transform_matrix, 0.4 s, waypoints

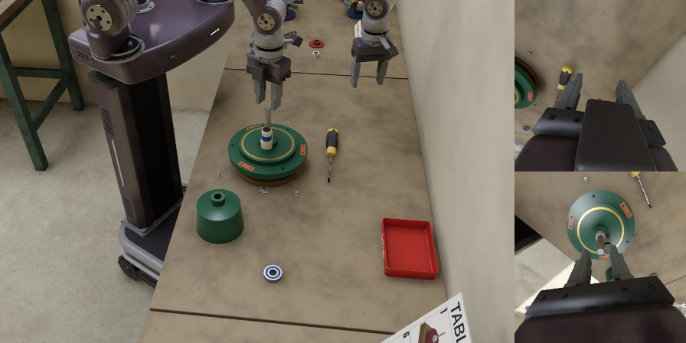R 410 -45 209, -1 0 -100, 100 -2 -1, 36. L 531 259 153, 0 0 -100, 70 71 0, 64. Base. Camera 1015 -925 944, -44 60 -67, 81 58 -1
right matrix: 0.022 1.000 -0.008 0.410 1.000 -0.022 -0.002 -0.045 -0.002 -0.008 -1.000 0.209; gripper: 0.036
left matrix: -0.715 0.699 -0.004 0.531 0.700 0.715 -0.002 0.259 0.001 -0.004 -1.000 0.153; gripper: 0.064
base: 0.000 0.000 0.000

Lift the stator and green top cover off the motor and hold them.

right matrix: 0.022 1.000 -0.008 0.410 1.000 -0.022 -0.002 -0.045 -0.002 -0.008 -1.000 0.183
left matrix: -0.715 0.699 -0.004 0.532 0.699 0.715 -0.002 0.259 0.002 -0.004 -1.000 0.153
